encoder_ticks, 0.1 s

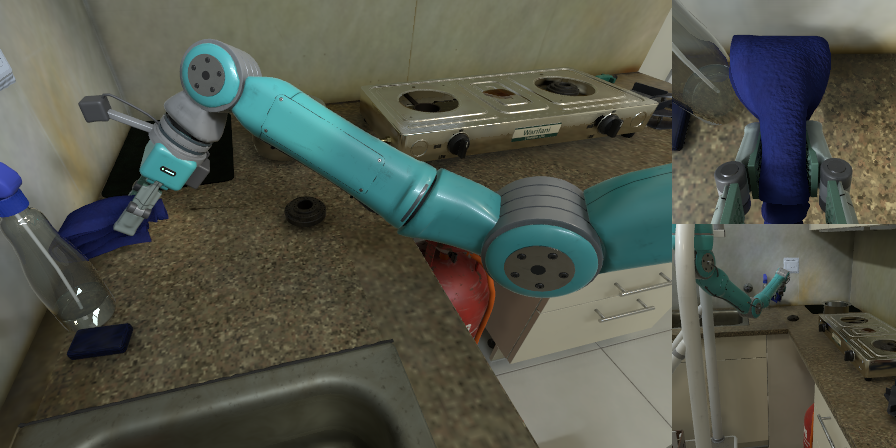R joints -54 50 65 26 -78 145, 728 767 959, -3 69 -72, 100 4 0, 25. Camera 287 578 1265, 74 -17 -64, -24 -97 -1
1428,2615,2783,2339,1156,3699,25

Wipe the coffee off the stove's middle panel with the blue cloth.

1449,2595,2876,2327,1080,3743,15
